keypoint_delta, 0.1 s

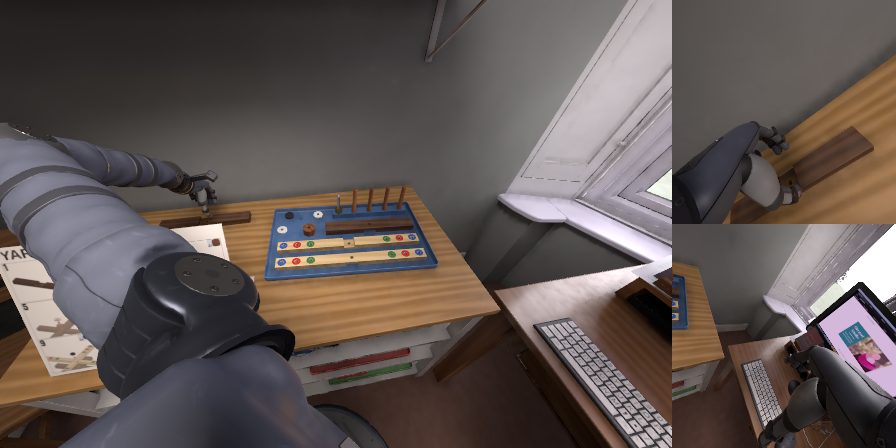R 449 231 72, 0 100 0, 67 0 74, 96, tips 15 -12 123, 21 106 124, 4 106 125, -13 107 122, -28 104 102. L -455 513 628, 0 100 0, 17 0 -98, 53, tips 15 -13 124, 23 -81 125, 6 -81 125, -10 -40 66, -21 -39 59. Base. Head 46 44. Camera 593, 0 69 72, 100 0 0

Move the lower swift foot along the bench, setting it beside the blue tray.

R500500500 L500500500499501504501501495t500500500i500500500m500500500r500500500l500500500 B500500500
